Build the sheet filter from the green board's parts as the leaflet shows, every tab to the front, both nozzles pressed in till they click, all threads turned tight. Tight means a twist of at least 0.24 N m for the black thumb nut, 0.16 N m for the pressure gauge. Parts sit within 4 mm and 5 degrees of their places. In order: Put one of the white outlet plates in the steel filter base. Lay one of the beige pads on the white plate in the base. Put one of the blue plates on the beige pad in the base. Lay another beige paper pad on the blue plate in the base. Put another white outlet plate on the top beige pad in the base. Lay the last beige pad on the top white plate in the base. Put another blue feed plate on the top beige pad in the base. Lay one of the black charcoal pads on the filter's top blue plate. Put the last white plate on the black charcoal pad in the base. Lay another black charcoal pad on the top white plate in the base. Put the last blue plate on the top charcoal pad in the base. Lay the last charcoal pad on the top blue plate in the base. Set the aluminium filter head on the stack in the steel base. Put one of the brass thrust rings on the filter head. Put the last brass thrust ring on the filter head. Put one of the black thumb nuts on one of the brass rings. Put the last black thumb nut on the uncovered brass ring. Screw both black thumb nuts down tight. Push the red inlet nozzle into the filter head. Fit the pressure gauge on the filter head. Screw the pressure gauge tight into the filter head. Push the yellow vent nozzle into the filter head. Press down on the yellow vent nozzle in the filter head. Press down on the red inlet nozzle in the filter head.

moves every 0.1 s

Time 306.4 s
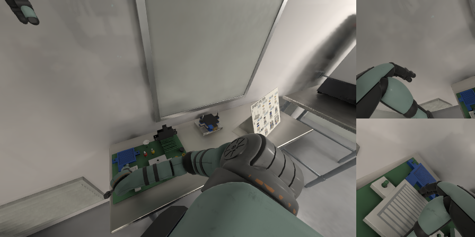C540 R435665320498600503460497591081t514483600i518594601m503594603e517616315 L437500319500600500572500431081t513510603i518411604m503410605e433489239 E454541

R502462500e501499502
R509455504e505499505
R515454510e510500506
R523458517e516500507
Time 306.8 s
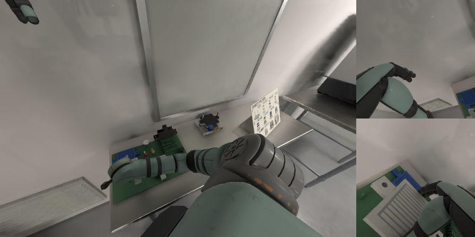C540 R439646323498600503459497591081t514483600i518594601m503594603e521616317 L437500319500600500572500431081t513510603i518411604m503410605e433489239 E454541

R529463523e522499510
R533469527t498531505i500478505m500484502e526497513
R536474528e530495514
R538478529e533492515
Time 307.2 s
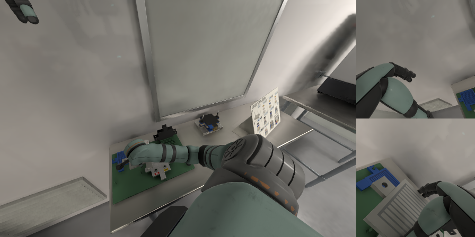C540 R454634335498600503459497591081t513483600i518594601m503594603e532615322 L437500319500600500572500431081t513510603i518411604m503410605e432489239 E454541

R539481530e536488515
R539483530e538485515
R539484530e540482514
R540487531e542480512
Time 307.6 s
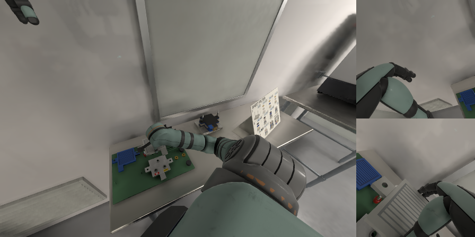C540 R471627349498600503459497591081t513484601i518595601m503595603e550609328 L437500319500600500572500431081t513510603i518411604m503410605e432489239 E454541

R540488531t498529505m500482502e542477510
R540489531500501499500e542476506
R540490530e541475502
R540492530
